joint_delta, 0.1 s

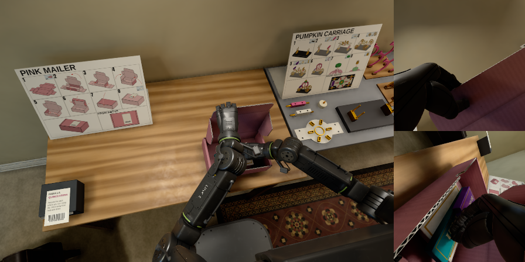R joints 12 26 -43 97 45 -47 -63, 443 -28 44, 43 -1 -90, 2 100 0, 0, tips 10 31 104, 18 36 102, 4 41 105, -10 42 102, -23 43 92. L joints 10 18 -38 119 -27 -46 55, 529 56 266, 68 -27 -69, -71 1 -70, 0, tips 14 -31 103, 18 -46 104, 4 -42 104, -10 -42 102, -23 -50 91. Torso joints 809. Base. Camera 176 286 925, 41 -14 -90, -20 -98 6

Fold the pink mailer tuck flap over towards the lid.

R498501498486508510489501t501504499i501507503m500500500r500500500l500500500 L536558430498427489623499t502477490i499510496m500506496r501502499l500500500 T499 B500500500
